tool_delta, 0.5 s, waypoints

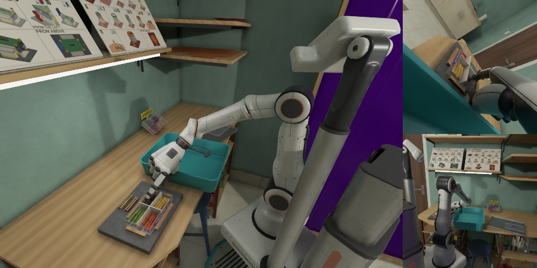R -166 614 630, -44 90 4, -44 -17 -88, 0, tips 46 111 133, 40 157 172, 8 57 91, -14 54 84, -31 53 78. Base. Camera 652, 2 49 87, 100 -4 0

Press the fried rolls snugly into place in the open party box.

R502499503507531502500t500500500i501497502m500500500r500500500l500500500
